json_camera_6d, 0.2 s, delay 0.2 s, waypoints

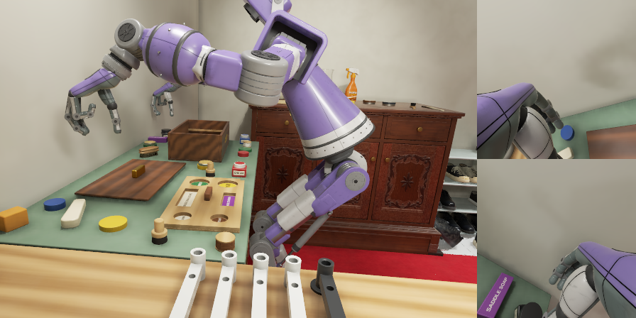R -343 -209 1427, -3 96 27, -99 -7 14, 48, tips 16 3 126, 24 66 125, 6 66 125, -10 40 66. L -334 -70 726, -4 96 27, 96 -4 27, 53, tips 15 5 124, 21 -62 126, 4 -63 125, -10 -41 66. Base. Camera 1072, 4 -96 -27
{"right": {"position": [-0.343, -0.209, 1.427], "rotation": [-0.151, 0.262, -0.953, -0.988, -0.074, 0.136], "gripper": 0.048, "thumb": [0.016, 0.003, 0.126], "index": [0.024, 0.066, 0.125], "middle": [0.006, 0.066, 0.125], "ring": [-0.010, 0.040, 0.066]}, "left": {"position": [-0.334, -0.070, 0.726], "rotation": [-0.271, -0.270, 0.924, 0.962, -0.035, 0.271], "gripper": 0.053, "thumb": [0.015, 0.005, 0.124], "index": [0.021, -0.062, 0.126], "middle": [0.004, -0.063, 0.125], "ring": [-0.010, -0.041, 0.066]}, "base": [0.000, 0.000, 0.000]}

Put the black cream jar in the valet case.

{"right": {"position": [-0.344, -0.209, 1.426], "rotation": [-0.151, 0.261, -0.953, -0.988, -0.082, 0.134], "gripper": 0.060, "thumb": [0.015, -0.009, 0.124], "index": [0.024, 0.066, 0.125], "middle": [0.006, 0.067, 0.125], "ring": [-0.010, 0.040, 0.067]}, "left": {"position": [-0.334, -0.070, 0.726], "rotation": [-0.271, -0.270, 0.924, 0.962, -0.035, 0.271], "gripper": 0.053, "thumb": [0.016, 0.005, 0.123], "index": [0.021, -0.063, 0.126], "middle": [0.004, -0.063, 0.125], "ring": [-0.010, -0.041, 0.066]}, "base": [-0.001, 0.000, 0.000]}
